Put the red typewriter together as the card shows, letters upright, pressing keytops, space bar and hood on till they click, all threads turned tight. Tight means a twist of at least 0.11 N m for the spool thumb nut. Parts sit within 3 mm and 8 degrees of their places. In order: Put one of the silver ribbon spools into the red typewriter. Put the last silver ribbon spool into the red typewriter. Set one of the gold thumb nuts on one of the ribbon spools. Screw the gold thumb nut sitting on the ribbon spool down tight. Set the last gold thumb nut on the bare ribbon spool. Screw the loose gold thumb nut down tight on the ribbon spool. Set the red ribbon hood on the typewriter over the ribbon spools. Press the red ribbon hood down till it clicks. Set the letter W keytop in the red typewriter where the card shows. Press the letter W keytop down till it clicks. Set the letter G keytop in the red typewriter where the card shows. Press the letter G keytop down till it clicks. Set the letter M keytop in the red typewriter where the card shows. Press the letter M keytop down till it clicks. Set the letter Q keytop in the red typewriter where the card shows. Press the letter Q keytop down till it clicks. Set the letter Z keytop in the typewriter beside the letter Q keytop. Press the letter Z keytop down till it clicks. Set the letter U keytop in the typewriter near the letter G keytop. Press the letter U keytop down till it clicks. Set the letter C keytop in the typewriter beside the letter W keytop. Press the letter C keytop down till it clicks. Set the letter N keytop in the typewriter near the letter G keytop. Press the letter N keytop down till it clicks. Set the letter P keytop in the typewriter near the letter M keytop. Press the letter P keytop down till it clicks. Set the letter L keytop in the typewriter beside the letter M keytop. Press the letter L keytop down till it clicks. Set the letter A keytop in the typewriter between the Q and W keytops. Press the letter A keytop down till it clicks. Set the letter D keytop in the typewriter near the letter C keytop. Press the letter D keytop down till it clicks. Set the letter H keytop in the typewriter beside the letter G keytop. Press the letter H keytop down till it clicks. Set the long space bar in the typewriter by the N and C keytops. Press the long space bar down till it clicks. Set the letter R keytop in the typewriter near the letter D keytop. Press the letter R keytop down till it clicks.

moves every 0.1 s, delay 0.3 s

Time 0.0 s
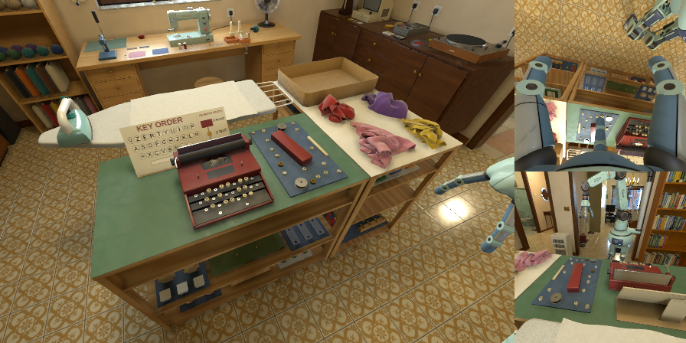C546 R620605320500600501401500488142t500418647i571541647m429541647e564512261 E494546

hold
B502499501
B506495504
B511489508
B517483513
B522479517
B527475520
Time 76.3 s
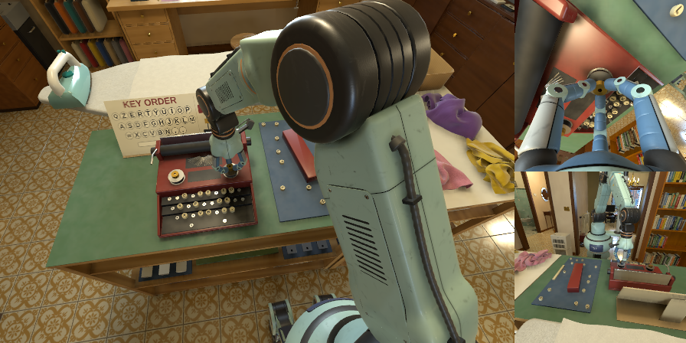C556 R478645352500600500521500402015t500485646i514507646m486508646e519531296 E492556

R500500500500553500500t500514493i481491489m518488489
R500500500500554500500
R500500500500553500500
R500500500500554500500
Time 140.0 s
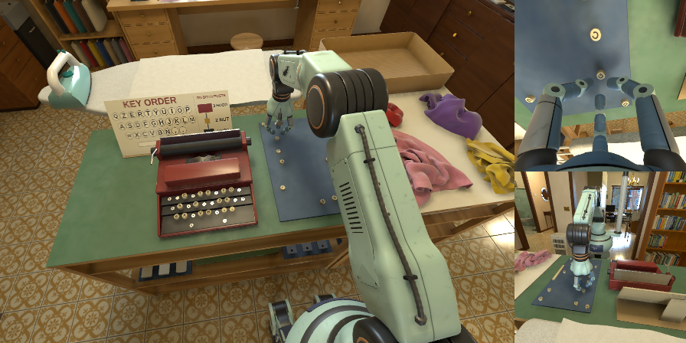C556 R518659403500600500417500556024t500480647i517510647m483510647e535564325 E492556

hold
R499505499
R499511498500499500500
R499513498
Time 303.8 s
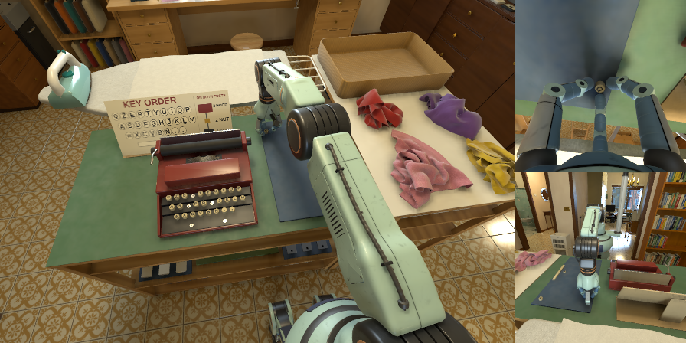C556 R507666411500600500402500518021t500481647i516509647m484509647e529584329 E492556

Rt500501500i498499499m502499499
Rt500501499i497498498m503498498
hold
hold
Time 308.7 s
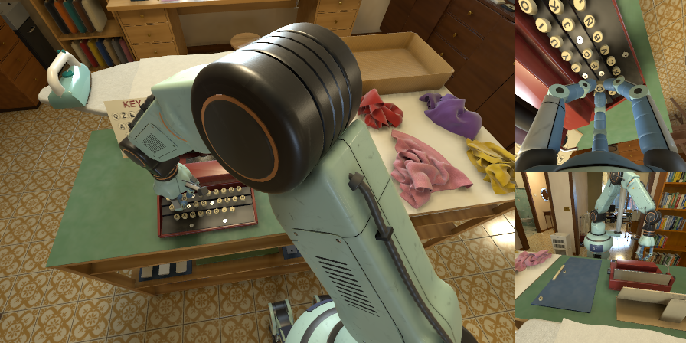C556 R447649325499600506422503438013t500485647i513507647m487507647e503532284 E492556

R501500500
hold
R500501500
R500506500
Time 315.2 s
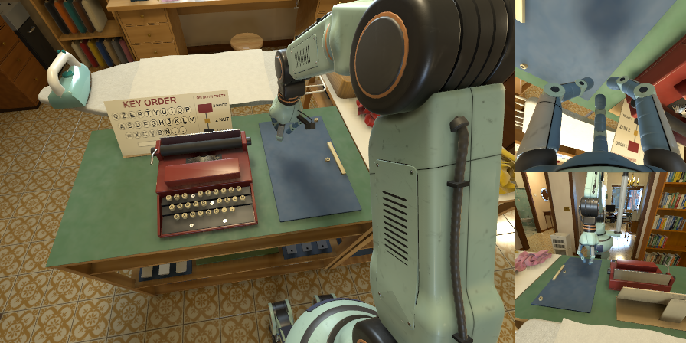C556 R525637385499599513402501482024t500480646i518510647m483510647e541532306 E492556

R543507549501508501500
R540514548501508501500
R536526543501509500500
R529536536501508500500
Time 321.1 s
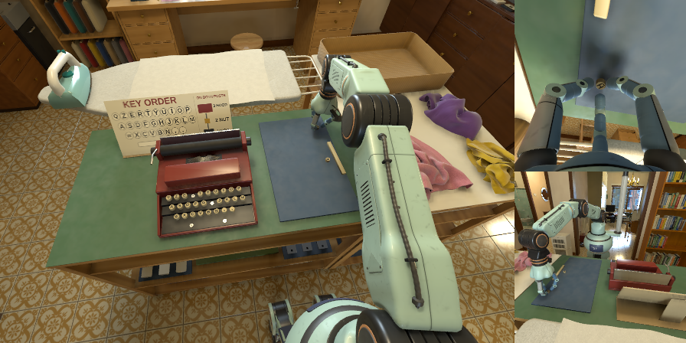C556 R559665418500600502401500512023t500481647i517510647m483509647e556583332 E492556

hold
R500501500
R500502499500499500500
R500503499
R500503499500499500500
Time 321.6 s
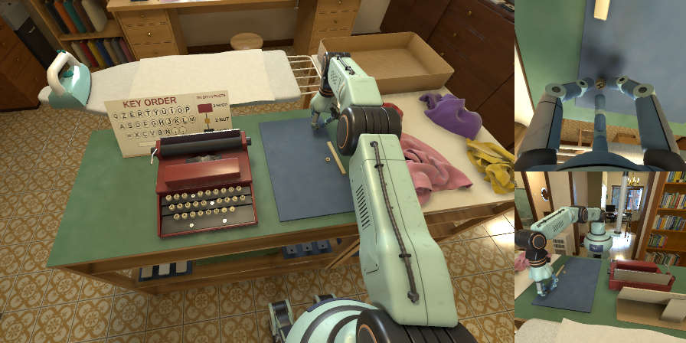C556 R559665418500600500401500512023t500481647i517510647m483510647e556588332 E492556

R500503500
hold
R500501500
hold
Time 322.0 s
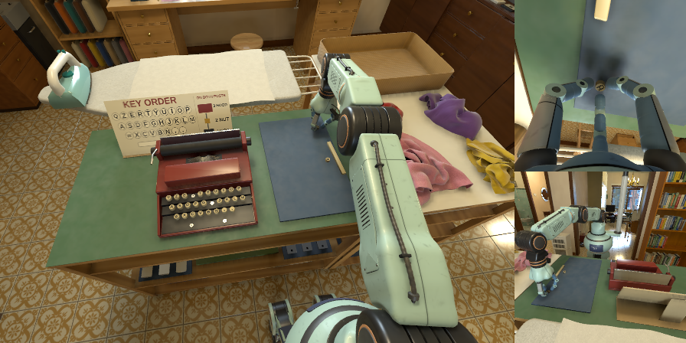C556 R559666417500600500401500511023t500481647i517510647m483510647e556587332 E492556

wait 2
Rt500506500i495497500m505498500
R500500500500499500500
R500500500500500500500t500506500i495497500m505497500
Rt500506500i495497500m505497500
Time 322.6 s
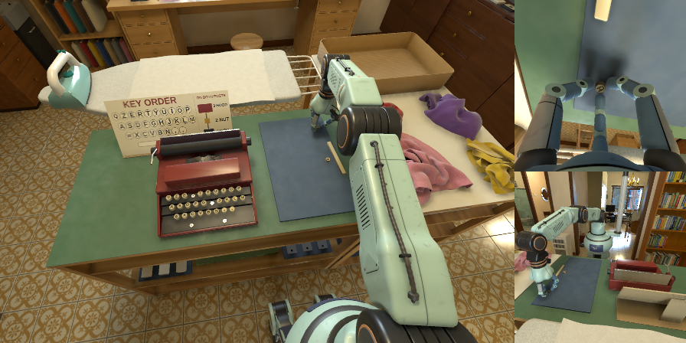C556 R559666417500600500401500511023t500481647i517510647m483510647e556588332 E492556

Rt500503498i497498498m503498498
Rt500502498
hold
hold
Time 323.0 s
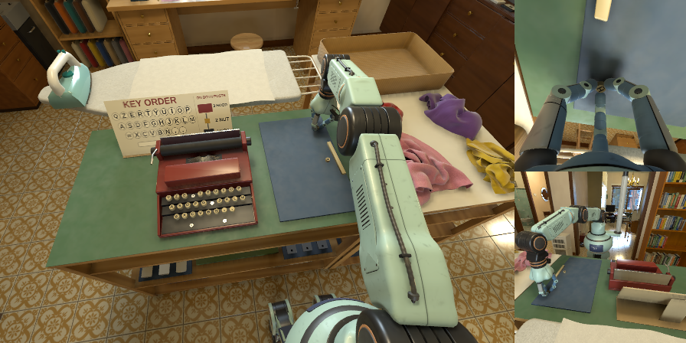C556 R559666417500600500401500511013t500487648i513508648m487508648e556587332 E492556

hold
Rt500501499i498499499m502499499
R500500500500499500500t500501500i499500500m501500500
R500499500500500500500t500499500i501501500m499501500
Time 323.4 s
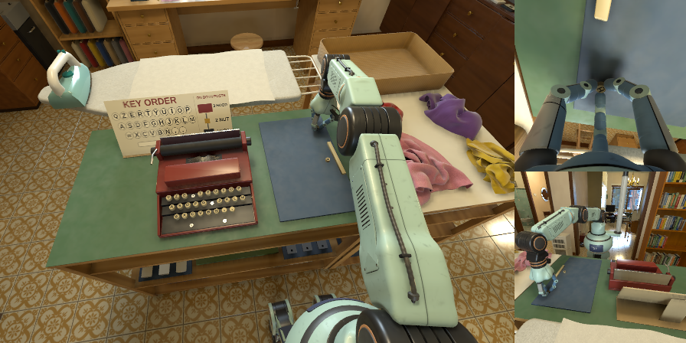C556 R559666417500600500401500511013t500486647i513508647m487508646e556588332 E492556

Rt500497500i503502500m497502500
Rt500496500
Ri502501500m498501500
Rt500498500
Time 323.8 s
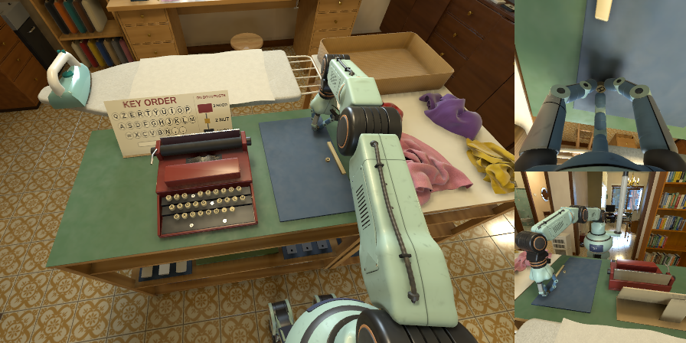C556 R559666417500600500401500511015t500485647i514508647m486508647e556587332 E492556

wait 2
Rt500505500i495497500m504497500
R500500500500499500500
R500500500500500500500t500505500i495497500m505497500
Rt500506500m505497500
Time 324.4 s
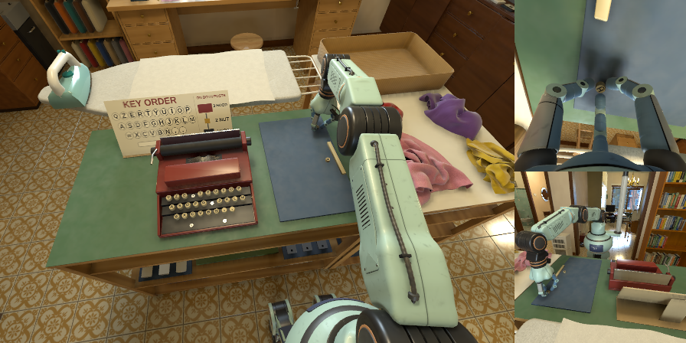C556 R559666417500600500401500511021t500482647i516510647m484509647e556587332 E492556

Rt500502499i497498498m503499498
hold
hold
hold
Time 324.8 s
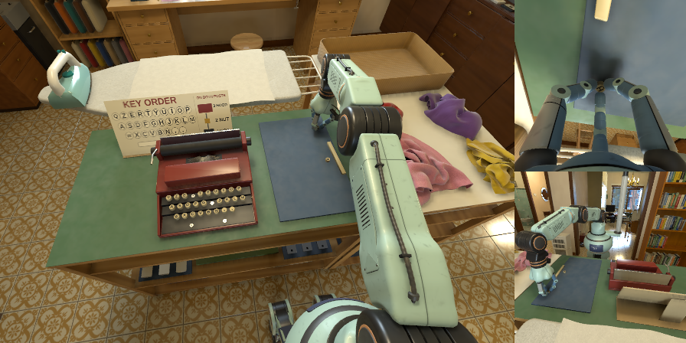C556 R559666418500600500401500511013t500487648i513508648m487507648e556587332 E492556

hold
R500496500
R500492500
R499485500501499500500
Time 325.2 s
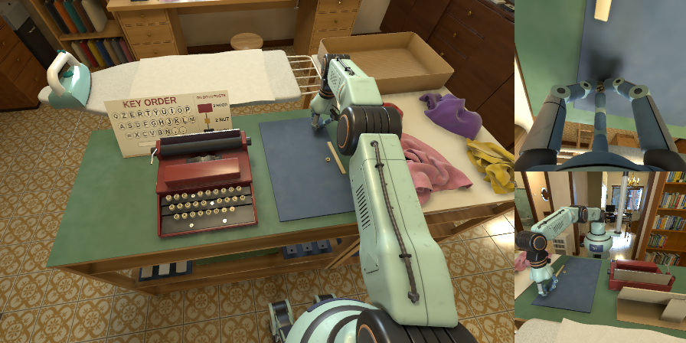C556 R559666417500600500401500511013t500486647i512507647m487508646e556587332 E492556

R499479499501497500500
R496472496500496500500
R493468494500495500500
R489466490500495500500
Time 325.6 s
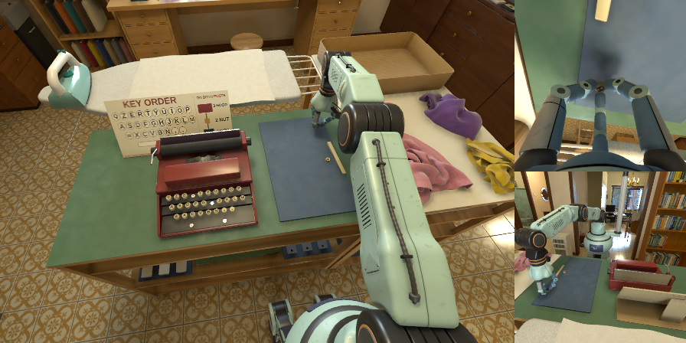C556 R559661417500600501400500510013t500486647i513507647m487508646e556581331 E492556

R485468485500495500500
R481474481500494500500
R477479478500494500500
R474484476500494500500i497499499m502498500
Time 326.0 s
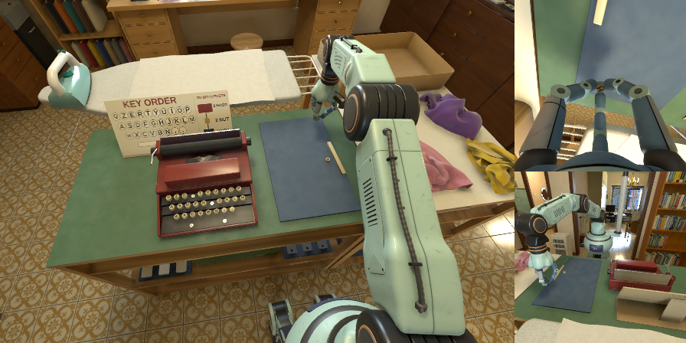C556 R555647414500600501400500503013t500486647i513507647m487508646e553565327 E492556

R473488475500494500500
R473492474500494500500
R472495474500494500500
R472497475500495500500
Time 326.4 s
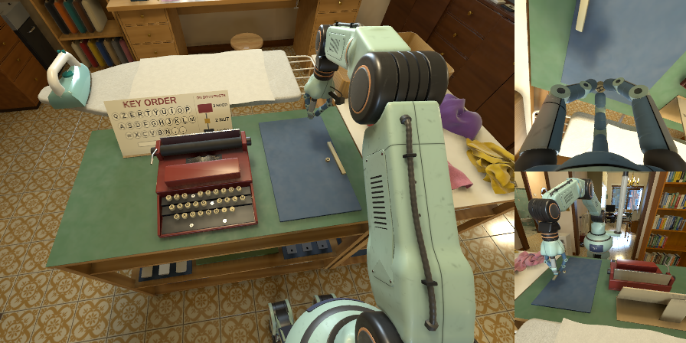C556 R545639404500600502400500493013t500486647i512507647m486507647e548549319 E492556

R472498474500495500500
R472499473500494500500
R472500474500494500500
R472500475500494500500
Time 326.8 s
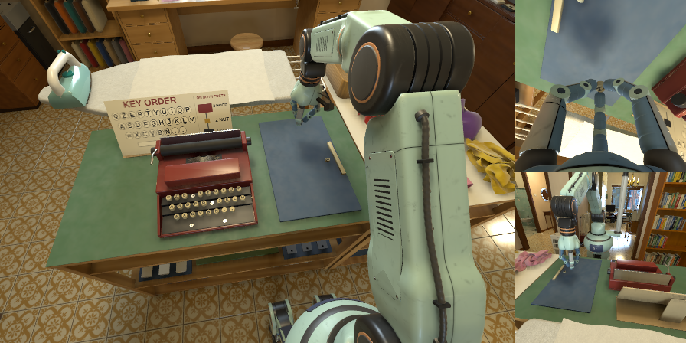C556 R533637392500600503401500485013t500486647i512508647m486507647e543538311 E492556

R472500474500494500500
R472500474500495500500i498499499m503499498
R472500474500495500500
R471500474500494501500
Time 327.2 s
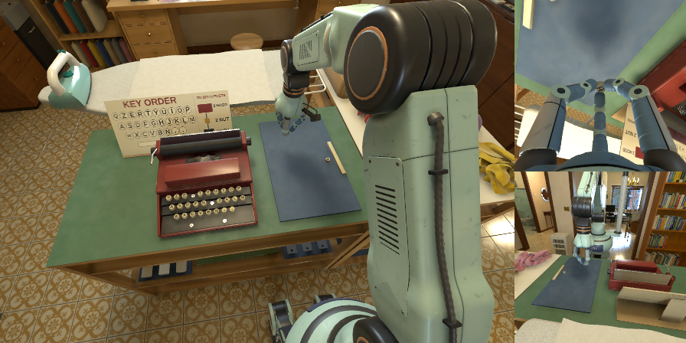C556 R521637381500600504403501476013t500486647i512508647m486507647e538532304 E492556

R472500474500494500500
R472500474500494500500
R472500474500494500500
R472500474500494500500
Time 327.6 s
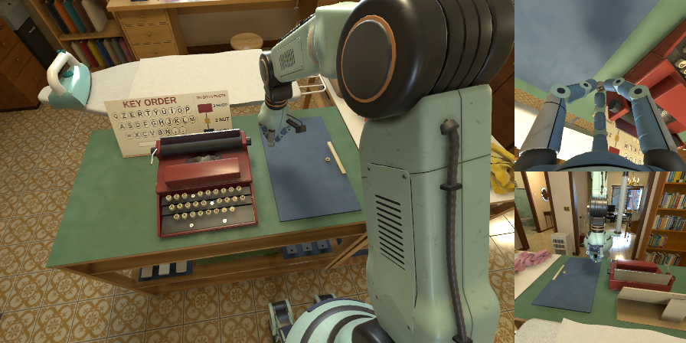C556 R508637369500600504405501468013t500486647i512508647m487507647e533527297 E492556

R473500474500495500500
R472500474501495500500
R472500474500494500500
R472500474500494500500
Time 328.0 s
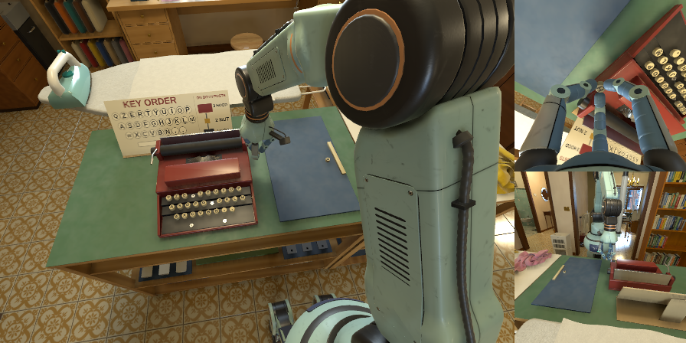C556 R496637357500600505409502459013t500486647i512508647m487507647e529524292 E492556

R472500474500494501500
R472500474500494501500
R472501474500495500500
R472504474500495500500
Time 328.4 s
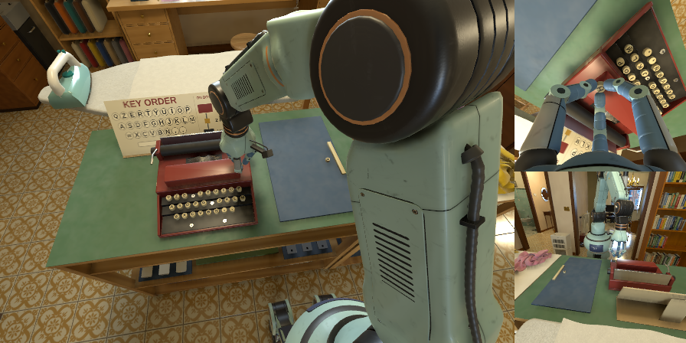C556 R484637346500600506412503452013t500486647i512508647m487507647e525522286 E492556

R473508475500494500500
R477515478501494500500
R482522482501495500500
R488524489500495500500
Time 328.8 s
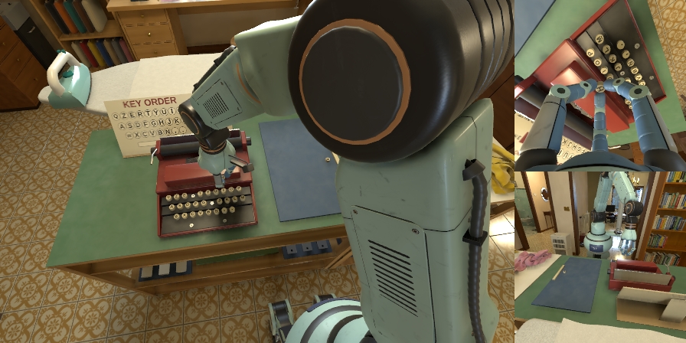C556 R472638334499600506417503444013t500486647i512508647m487507647e520522283 E492556

R494522495500496500500
R499516499t500502499i498498499m503500499
R500509500
R501504500
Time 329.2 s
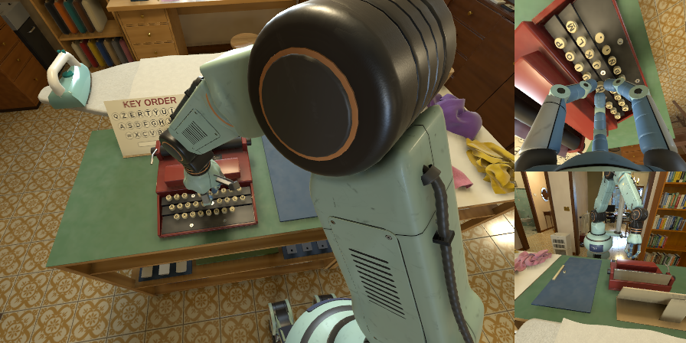C556 R465648327499600507422504438013t500486647i512508647m487507647e513525284 E492556

hold
hold
hold
R500505500
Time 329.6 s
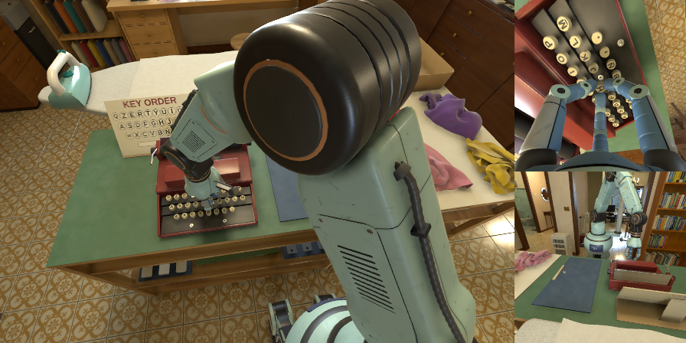C556 R465651327499600508422504438013t500486647i513507647m487508647e512527285 E492556

R500511501500501500500
R500511501499502500500
R500509500499502500500
R500507500
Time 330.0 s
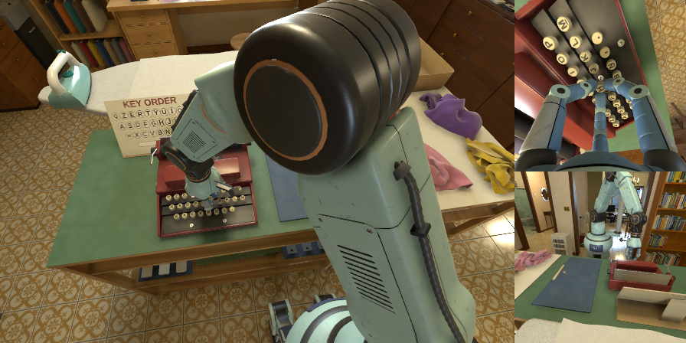C556 R465653327499600508422504438013t500486647i513507647m487508647e511528286 E492556

R500504500
hold
R501502500500501500500m502498499
hold
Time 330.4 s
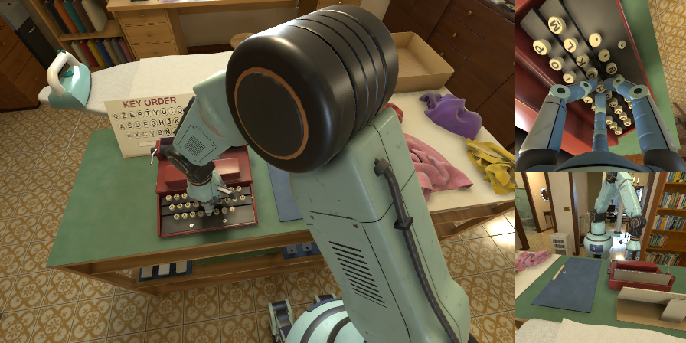C556 R465656327499600507421504439013t500487646i513507647m487508647e510529287 E492556

R500501500500500500500
Ri497499499m502498499
R501500500
R501499500
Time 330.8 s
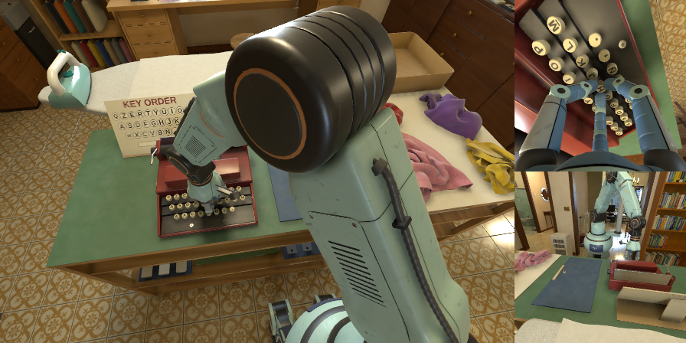C556 R465657328499600507420504440012t500487646i513507647m487508647e510529287 E492556

hold
hold
hold
Ri498499499m501499499
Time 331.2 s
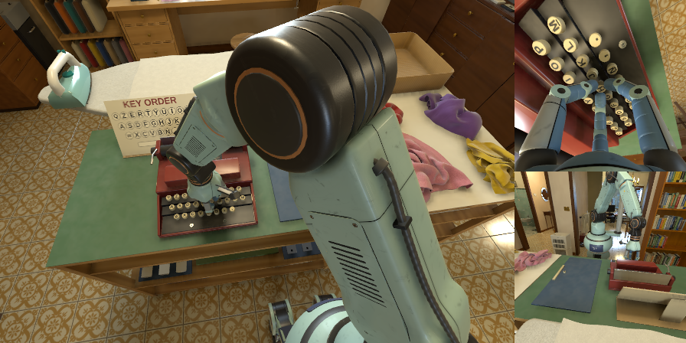C556 R465656328499600507420503440013t500487646i513508647m487508647e511529287 E492556

Ri499500500m501500500
Rt500498500i502501500m498501500
R500499500t500496500i503502500m497502500
R500497500
R500495500500499500500i502501500m499500500
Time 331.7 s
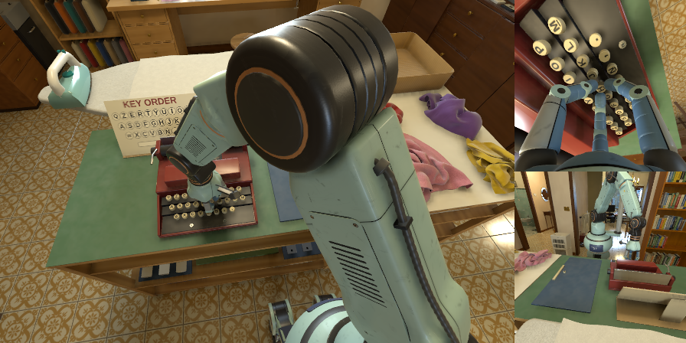C556 R465656328499600507420503440014t500487646i513509648m486509647e511529287 E492556

R499495500500498500500
R499497499500498500500t500499501
Ri500499500
R500499500500499500500t500499500i500499499
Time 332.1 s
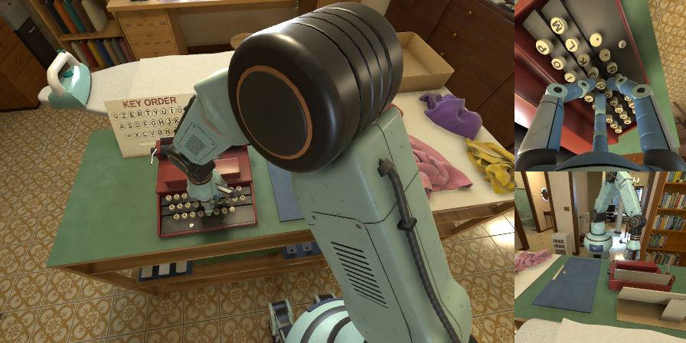C556 R465655328499600507421503439020t500484646i516510647m484509647e511528287 E492556

hold
R500500500
hold
hold
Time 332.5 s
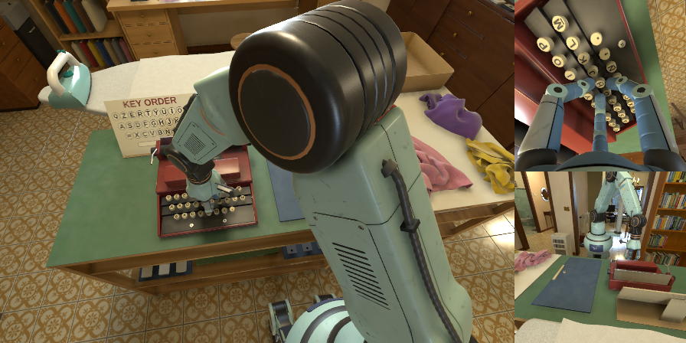C556 R464654327499600507422503437020t500482646i516509646m484509647e511528286 E492556

R500501501501500500500t500504500i496498500m505497500
R500501501503499500500
R500501501503499501500t500504500i496498500m505497500
R499500501503500501500t500504500i496497500m505497499
R500500502503501500500t500504500i496497500m505497499
R500501502503500500500t500504500i496497500m505497500
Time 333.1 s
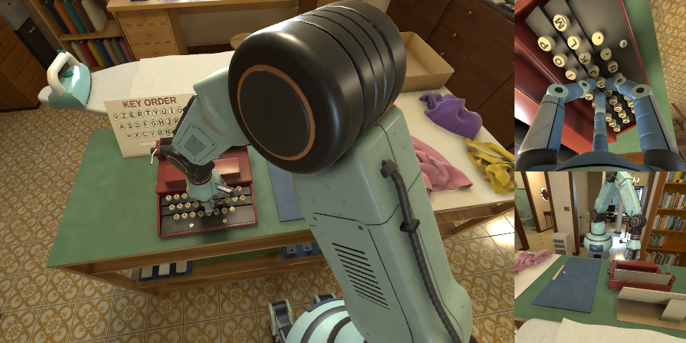C556 R464655328499600510423505437013t500486646i513508647m488507647e511528286 E492556

R500504501t500504500i495498500m504498500
R500506499t500504500i495498500m504498500
R500508499t500505500i495498500
R500511500t500503499i497499499m505497498
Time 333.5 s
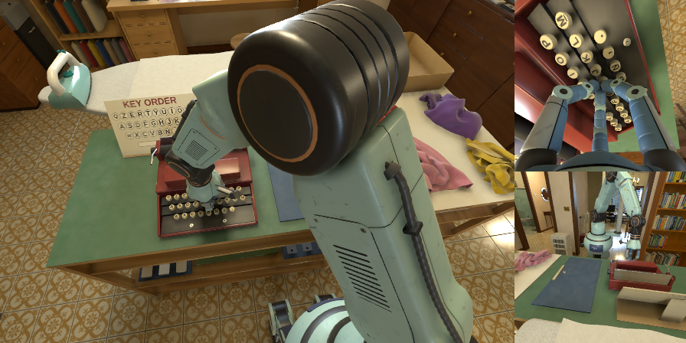C556 R464655329498599514422507437002t500490646i509505647m493504647e511528286 E492556

R500513501t500505497i496498498m508496496
R500515501
Rt500509495i491496496m513494493
R501514501t500513493i487494493m517492490
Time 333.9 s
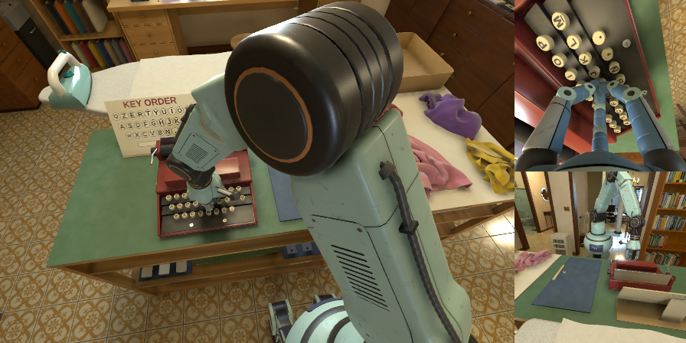C556 R464656328498599514422507437000t500491648i505502645m493503648e510528287 E492556

hold
hold
R502508501t500512494
R503502501t500505496i494498497m509496494
